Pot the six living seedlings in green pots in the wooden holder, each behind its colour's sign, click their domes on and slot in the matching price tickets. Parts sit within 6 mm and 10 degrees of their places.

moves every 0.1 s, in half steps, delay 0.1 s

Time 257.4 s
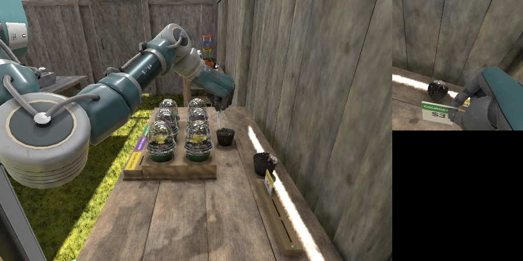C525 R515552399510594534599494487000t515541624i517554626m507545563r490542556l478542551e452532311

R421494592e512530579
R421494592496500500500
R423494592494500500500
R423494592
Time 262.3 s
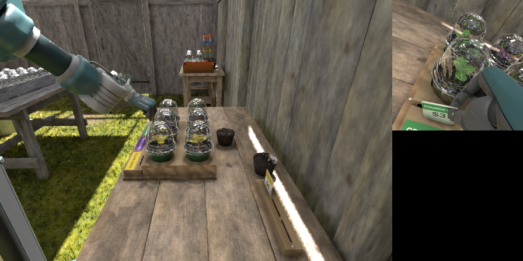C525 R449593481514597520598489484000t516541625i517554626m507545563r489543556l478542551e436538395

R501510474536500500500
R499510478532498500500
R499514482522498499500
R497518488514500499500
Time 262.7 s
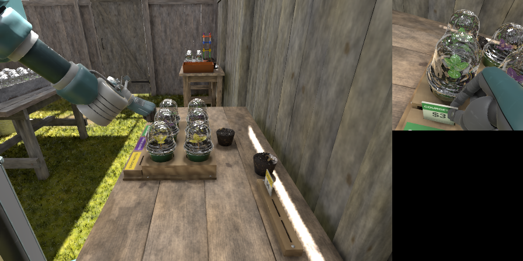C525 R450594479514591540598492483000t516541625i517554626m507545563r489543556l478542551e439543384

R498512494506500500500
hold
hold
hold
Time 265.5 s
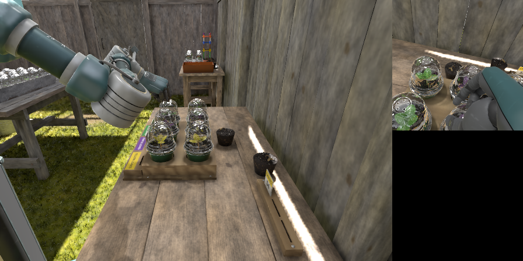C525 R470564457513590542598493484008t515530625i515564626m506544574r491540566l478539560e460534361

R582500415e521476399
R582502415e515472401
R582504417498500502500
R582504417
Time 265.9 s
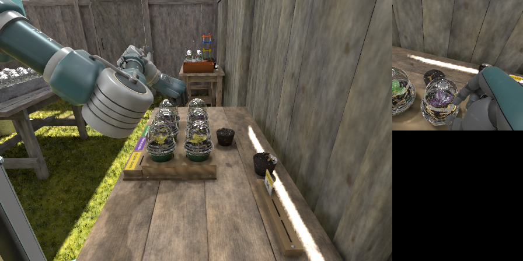C525 R487563440513590542599494484008t515530625i515564626m506544574r491540566l478539560e465529341

R582504417e499466412
R580504416e497464416
R582502415e494462422
R582504415500498500500e490464428
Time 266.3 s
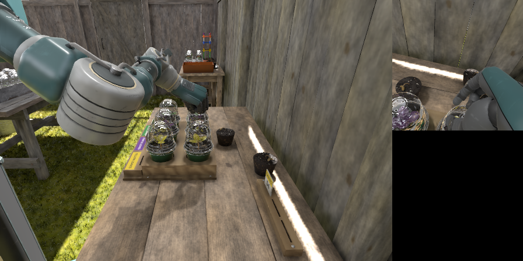C525 R504564423511590542599495484008t515530625i515564626m506544574r491540566l479539560e465522323

R582502417e491464436
R582502417e491466444
R582502417
R582506415
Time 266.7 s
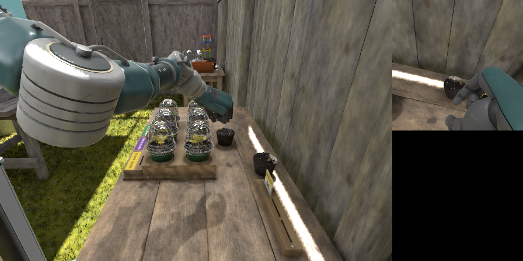C525 R521565406510590542599495485008t515530625i515564626m506544574r491540566l479539560e463515310

R580512418500500502500
R580520418
R578530422e499486490
R574546424e504494502
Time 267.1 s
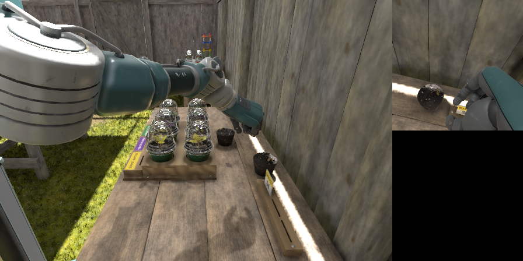C525 R537568389509590542599497486008t515530625i515564626m506544574r491540566l479539560e461511304

R565562434e507506514
R549582449e505522526
R532584468e506530534
R515578483e504532534
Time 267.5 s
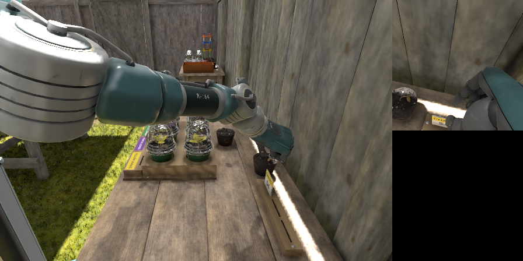C525 R551580375508590542599497486008t515530625i515564626m506544574r491540566l479539560e462511306

R502554494
R496528500
hold
hold
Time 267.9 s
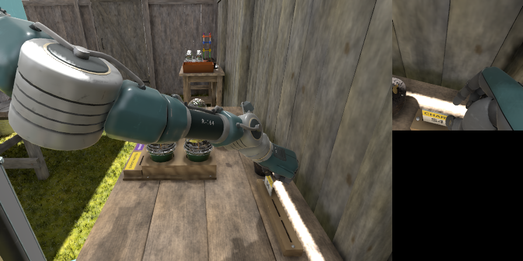C525 R553592373508591542599497486008t515530625i515564626m506544574r491540566l479539560e462516310

hold
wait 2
R496496504
R494496504
hold
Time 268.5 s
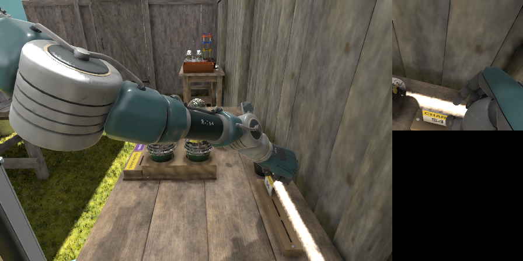C525 R553592373509591541599497486008t515530625i515564626m506544574r491540566l479539560e462516310

hold
hold
R500516500
R502532500t500504500i501495500
R500540502t500506500i501493500
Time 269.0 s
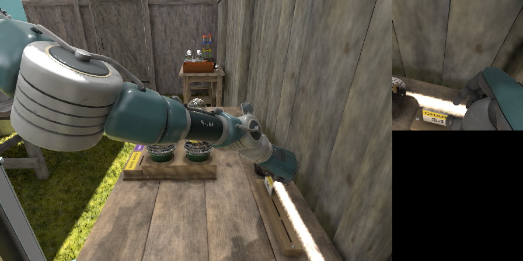C525 R554594373509591541599497486008t515531625i515564626m506544574r491540566l479539560e462517311

R498534502t500506500i501493500
R496520502t500506500i501493500
R496506500t500505500i501493500
Rt500505500
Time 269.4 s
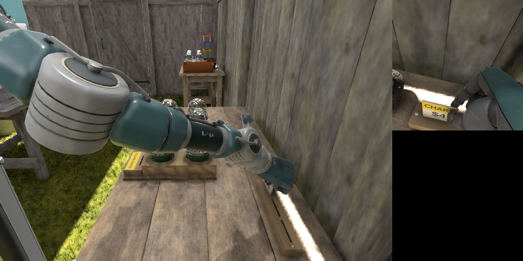C525 R554600373508591541599497486000t515538625i517555627m506544574r491540566l478539560e463520315

Rt500503499i500495499
Rt501507497i501492497m500500498r499500499l500500498
Rt501509496i502489496m501500497r499500497l501500497
Rm501500497r500500497
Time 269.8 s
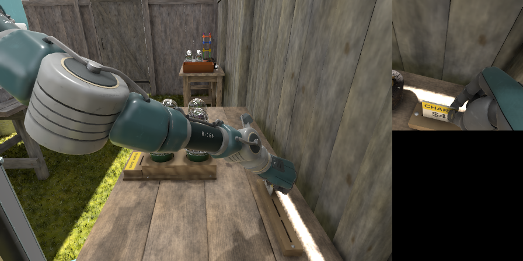C525 R554600373509591541599497486000t515539625i517552626m506544573r490540565l478539559e462520315

Rt501510497i501491497m500500497r500500497l501501497
Rm500500497r500500497
R494478502m500500497l500500498
R492444504t501509497m500500497r500500497l500500498
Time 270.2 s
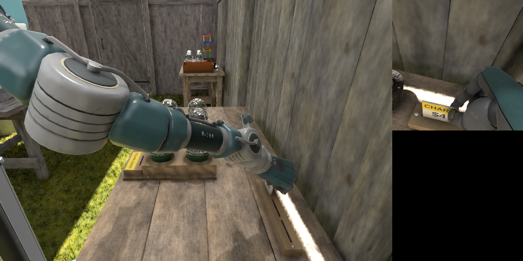C525 R554600373509591541599497486000t515539624i516553626m506544569r490540561l479540555e462520315

R478414509e498462456
R453404517498500500500i502490497m500500497r500501497l500501498e491458446
R427410526494500500500
R412418535494500498500m500500497l500501498
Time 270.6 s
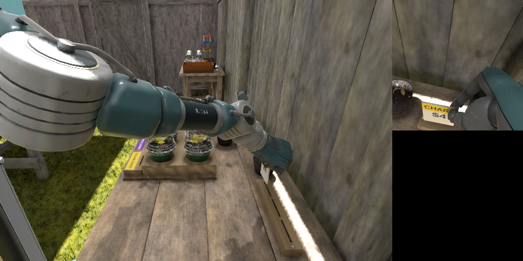C525 R548584375509591541599496485000t515539624i517552626m506544566r490541558l478541553e461514307

R402432539494498500500
R398442542494498500500m500501498r500501499l500501499
R394448544494500500500
R392454544494500500500e495492488
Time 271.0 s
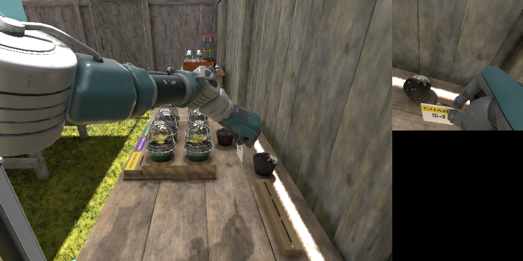C525 R532571381510592537599495486000t515539625i517552626m506544563r490541557l478541551e457510298

R390456544492500500500i501492497r499502499e500496496
R390458544492498500500e504500504
R388458546492498500500e507508514
R390460546492500500500e513512523
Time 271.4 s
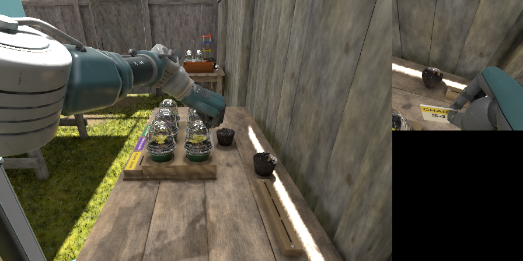C525 R509561390511594533599493486000t515537625i517550625m506545563r490543556l478542551e457510297

R390460546492500500500
R390460546492500500500t502511496i500495498
R390462544492500498500
R388466546492500498500e530534574
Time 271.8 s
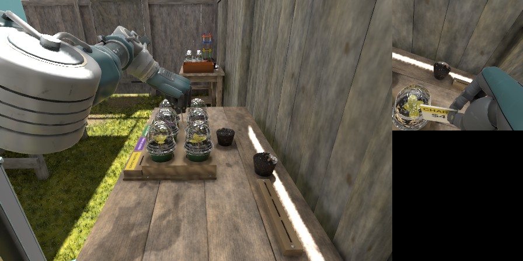C525 R488552398513595528599491485000t515537625i517550625m506545563r490543556l478542551e460513304

R396478544
R410492537494498500500
R422504532494500502500e518522575
R424518532494500502500e547468584
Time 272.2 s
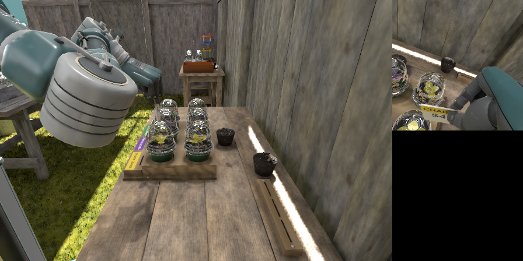C525 R469548406514596525598490486000t515537624i517550625m506545563r490543556l478542551e464521319

R422542534494500502500e568422604
R426568530492500500500e560420613
R439592521e521476591
R455604514496500500500e489530553
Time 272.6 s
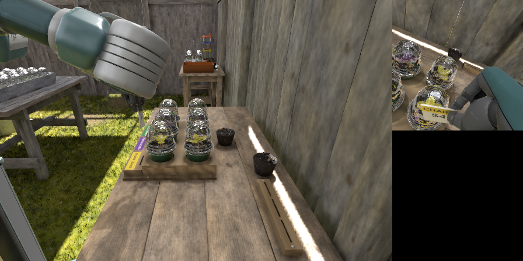C525 R456556411514597522598489486000t515537624i517550625m506545563r490543556l478542551e474511340

R468612508e475554521
R480608505498500500500t503512497e475550511
R488594505e478540505
R494572504e484528501
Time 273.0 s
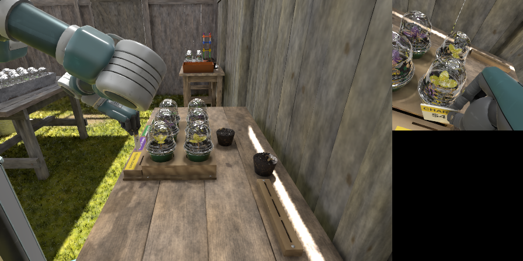C525 R449577413514597520598488486000t515537625i517550625m506545563r490543556l478542551e471519347

R496538502
R498514500
hold
hold
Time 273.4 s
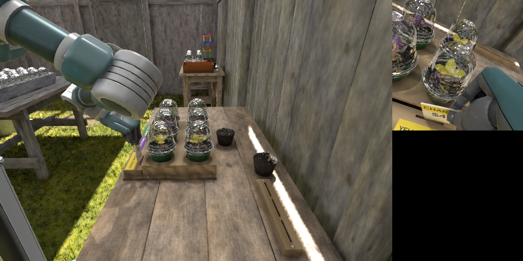C525 R449587413514597520598488487000t515537625i517550625m506545563r490543556l478542551e469523348

R498498502
hold
R498500504500502502500
R504510508504504508500
R509518512509504514500
R509520510
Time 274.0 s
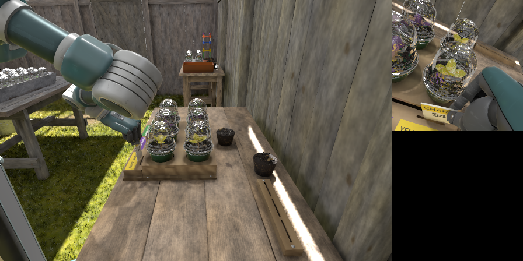C525 R449587414513597520598489486000t515537625i517550625m506545563r490543556l478542551e469523347

R504514508
R500512508
R498510508500500500500
R496510508
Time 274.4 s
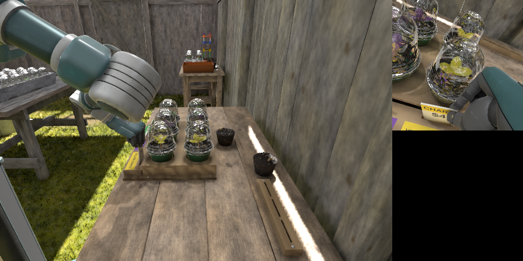C525 R451591416508597523599495484000t515537625i517550625m506545563r490543556l478542551e468524345

R498510506
hold
hold
hold
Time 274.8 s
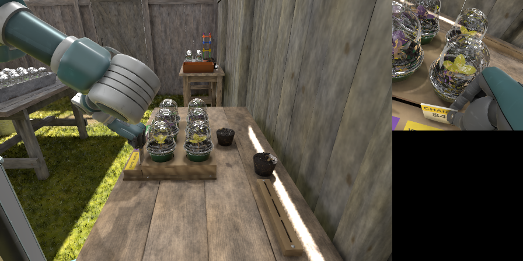C525 R451593417508597523599495484000t515537625i517550625m506545563r490543556l478542551e468525346

R498504494514500499500
R497508488530500498500
R497510480536500498500e480514421
R497512480532500498500e471520417
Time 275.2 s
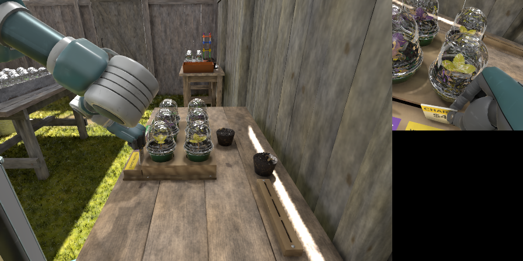C525 R451594416509594532599497484000t515537625i517550625m506545563r490543556l478542551e467525341

R499514484522500499500e472520433
R497516490512498499500e480514457
R498510498
R498504500502500500500
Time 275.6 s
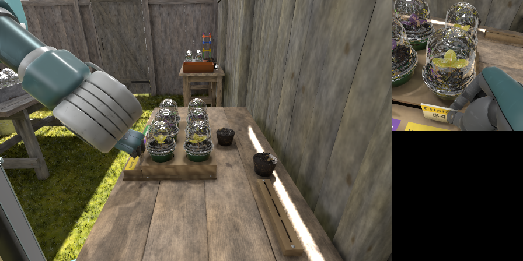C525 R451596413508588547599499484000t515537625i517550625m506545563r490543556l478542551e462529328

hold
R498500500
hold
Rt502513496i501496499
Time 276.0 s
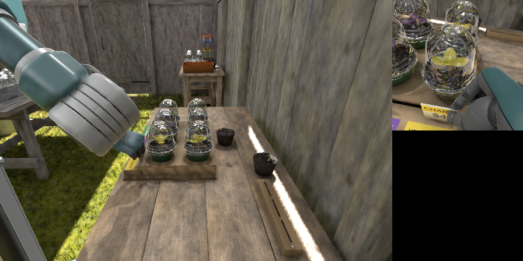C525 R451597413508587548599499485000t515537625i517550625m506545563r490543556l478542551e462529328

hold
R500500502
Ri501493497
hold
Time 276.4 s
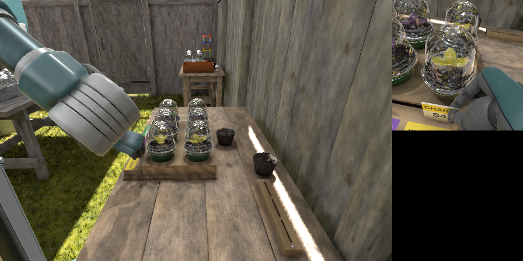C525 R451597413508587548599499485000t515539625i517553626m506545563r490543556l478542551e462529328

R498500500
hold
hold
R494510500501500490500t501505499i501495499e482520495
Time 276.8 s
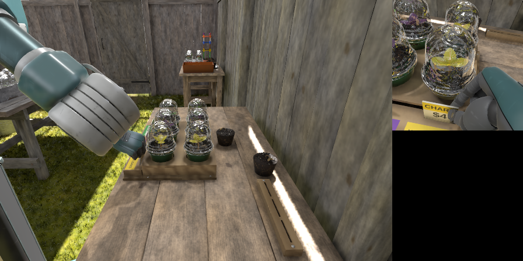C525 R451597413508587548599499485000t515540624i517554626m506545563r490543556l478542551e462529327

R492516500503500482500t500499500i500499500e468536492
R490514501501500484500i500500499e472530494
R494506500t500498500i500501500
Rt500498500i500503500
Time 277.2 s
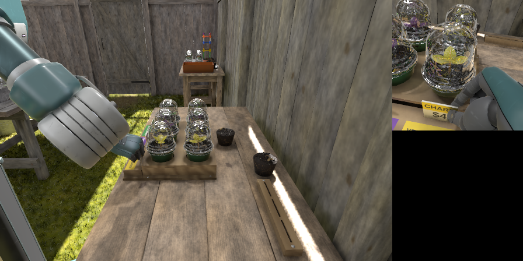C525 R450599413516586549598490485000t516539625i517554626m506545563r490543556l478542551e457534326

Rt500497500i500503500
Rt500495500i499506500m500499504r500498504l501498502
Ri499505500r500499503l500499503
Rm500499508r500498507l501498505
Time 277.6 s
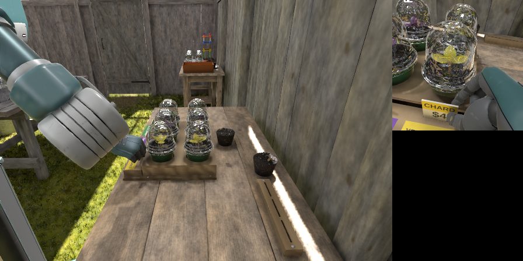C525 R450599413516586549598490485002t515535625i516559626m506544565r490542558l478541552e457534327

Rm500500505r500500504l500500504
Rm500501504r500500504l500500502
R498482502m500500502r500500502l500500502
R498452502496498500500m500500502r500500502
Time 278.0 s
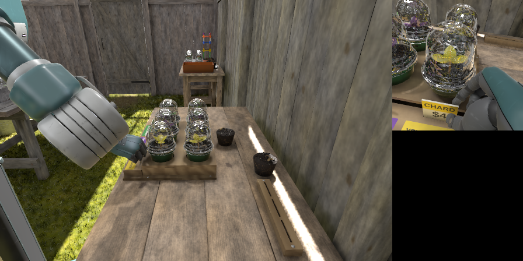C525 R450599413516586549598490485005t515533625i516561626m506544571r490541563l478540557e457534327

R494422500486496503500t499495500i499504499m500500502e526472501
R486406499476492505500t499490500i499510499r500499501l501500501e535464516
R476400497468490508500t500485500i499515500m500500501r500499501e536468530
R462402492466490508500t501483500i500517500e528478541
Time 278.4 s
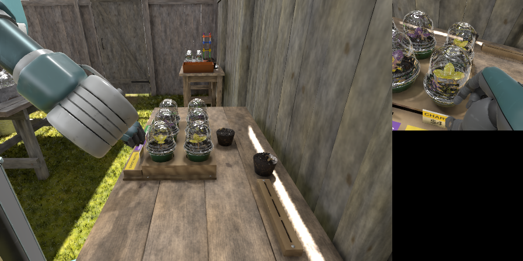C525 R449584412512591540599492489015t515526625i515568625m507544573r490541565l478540558e461530327

R457418488470490508500t500488500i500511500r500500501l500499501e518488541
R463446490478494505500e514492537
R474468493486496503500e522478541
R472478500490496505500e550430575
